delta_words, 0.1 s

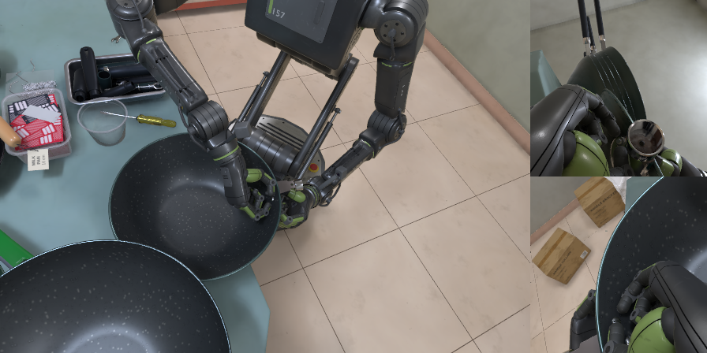R 123 667 367, 86 52 1, -21 38 -90, 4, tips 17 33 107, 18 61 108, 6 43 74, -10 40 66, -22 39 60. L 122 668 369, -86 -50 -3, -11 12 99, 5, tips 18 -33 107, 18 -61 108, 7 -44 74, -10 -40 66, -21 -39 60. Camera 750, 13 83 54, 99 -16 0

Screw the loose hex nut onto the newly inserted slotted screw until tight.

R right 0 open 1t501500500i500499500m499500499r500500500l500500500 L right 0 open 1t500501500i500500500m500500500r500500500l501500500
